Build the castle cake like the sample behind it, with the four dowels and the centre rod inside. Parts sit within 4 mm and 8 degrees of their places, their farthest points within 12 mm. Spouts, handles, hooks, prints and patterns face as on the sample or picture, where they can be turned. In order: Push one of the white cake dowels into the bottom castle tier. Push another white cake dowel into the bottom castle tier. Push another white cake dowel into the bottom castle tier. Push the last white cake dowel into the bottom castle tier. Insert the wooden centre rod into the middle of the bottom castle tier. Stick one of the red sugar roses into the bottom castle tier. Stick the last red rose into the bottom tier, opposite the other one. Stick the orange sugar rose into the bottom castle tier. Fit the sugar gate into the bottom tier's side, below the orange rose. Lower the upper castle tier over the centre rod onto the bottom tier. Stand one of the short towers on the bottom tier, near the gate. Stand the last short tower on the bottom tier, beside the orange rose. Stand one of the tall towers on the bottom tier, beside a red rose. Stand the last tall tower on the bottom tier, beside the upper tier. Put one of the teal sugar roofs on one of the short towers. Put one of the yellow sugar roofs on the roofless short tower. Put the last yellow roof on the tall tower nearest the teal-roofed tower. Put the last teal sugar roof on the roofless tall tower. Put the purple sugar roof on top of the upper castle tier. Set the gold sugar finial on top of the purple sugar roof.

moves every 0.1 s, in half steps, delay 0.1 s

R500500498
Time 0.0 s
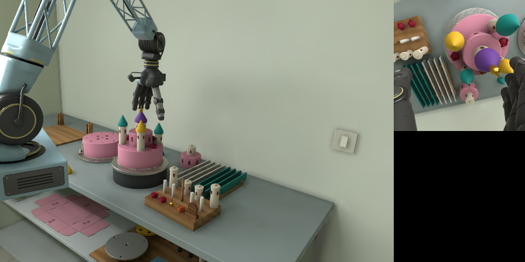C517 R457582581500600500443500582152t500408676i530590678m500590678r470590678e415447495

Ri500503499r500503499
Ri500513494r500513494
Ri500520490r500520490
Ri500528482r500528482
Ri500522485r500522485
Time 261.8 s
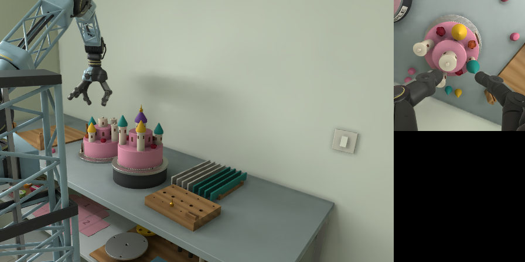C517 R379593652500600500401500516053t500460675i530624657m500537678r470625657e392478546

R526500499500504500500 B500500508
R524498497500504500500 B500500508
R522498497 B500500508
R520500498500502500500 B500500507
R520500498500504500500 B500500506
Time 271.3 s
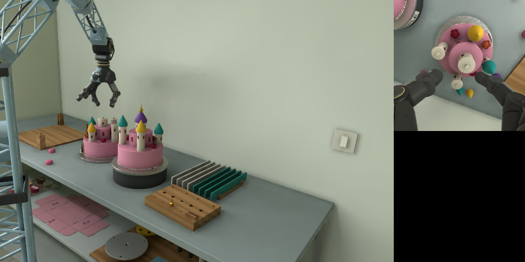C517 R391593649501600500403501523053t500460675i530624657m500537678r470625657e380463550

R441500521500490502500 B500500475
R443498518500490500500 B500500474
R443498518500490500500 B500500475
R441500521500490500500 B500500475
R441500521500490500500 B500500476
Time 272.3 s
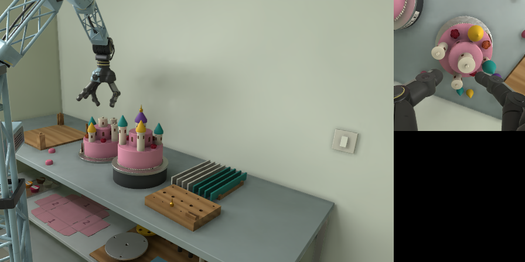C517 R390593649500600500403500523053t500460675i530624657m500537678r470625657e384463550

R446500517500492500500e491502514 B500500478
R447500519500492500500e489502515 B500500478
R450500517500492500500 B500500479
R450500517500490500500 B500500480
R450500517500492500500 B500500481
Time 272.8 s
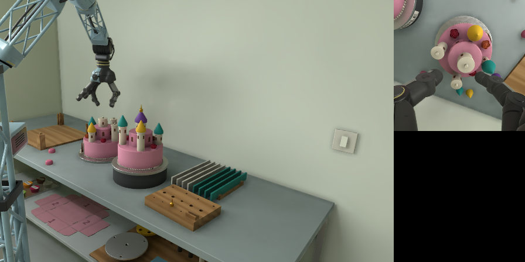C517 R390593649500600500403500523053t500460675i530624657m500537678r470625657e386464550

R452500516500492502500 B500500481
R454500516500492502500 B500500482
R456498515500492500500 B500500483
R456498515500492500500 B500500484
R458500515500494500500 B500500484
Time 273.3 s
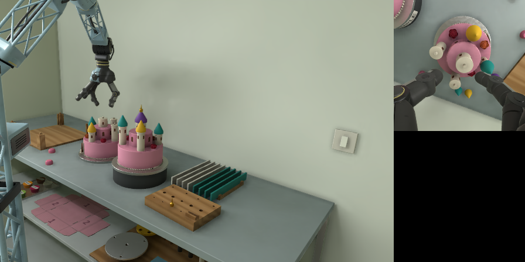C517 R389593650500600500402500522053t500460675i530624657m500537678r470625657e387464550

R464500512500494500500 B500500485
R466500511500494500500 B500500486
R466500511500494500500 B500500488
R466500511500494500500 B500500489
R470500510500494500500 B500500489
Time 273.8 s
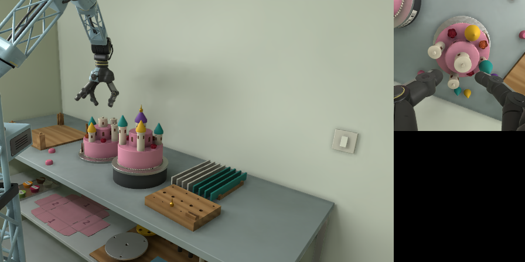C517 R388593650500600500402500521053t500460675i530624657m500537678r470625657e388464551

R473500508 B500500490
R477500507502496500500 B500500491
R477498507 B500500492
R479498506500496502500 B500500493
R481500506 B500500495
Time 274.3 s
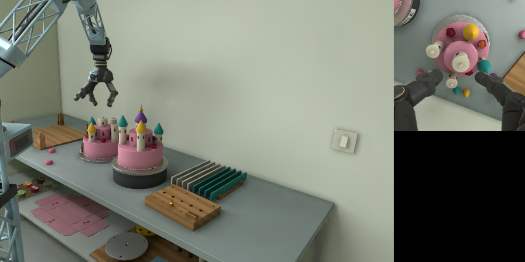C517 R387593650501600500402500521053t500460675i530624657m500537678r470625657e388463551

R483502506500496500500 B500500496
R485500505 B500500497
R489498504 B500500498
R493500504
R494500501500498500500
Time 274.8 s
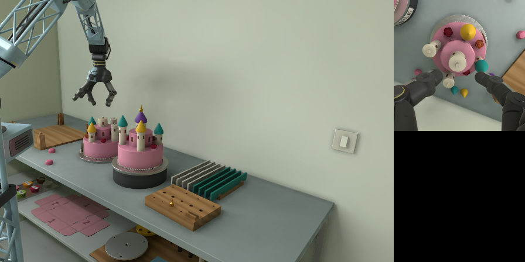C517 R385593651500600500402500520053t500460675i530624657m500537678r470625657e388464551

Re508504500
R496498501
hold
hold
hold
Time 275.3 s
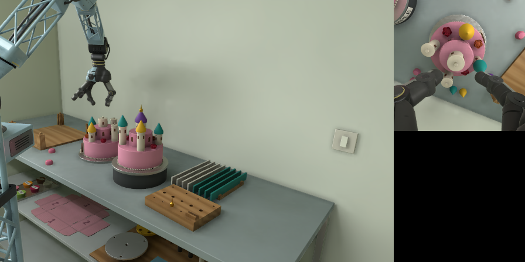C517 R384593651500600500402500519053t500460675i530624657m500537678r470625657e388464552

hold
R500498500
R500490500
R500484502
R500490508500498500500
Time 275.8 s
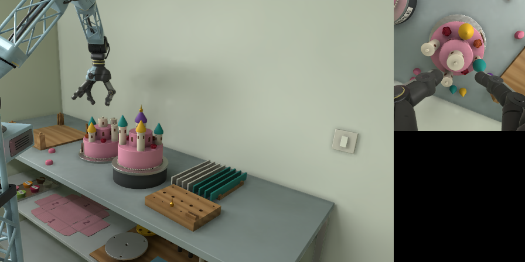C517 R384591651500600500402500519053t500460675i530624657m500537678r470625657e388464551

R500506520500496500500
R503526544500490500500
R505542564500484500500
R506554578500478500500
R505558585500474500500
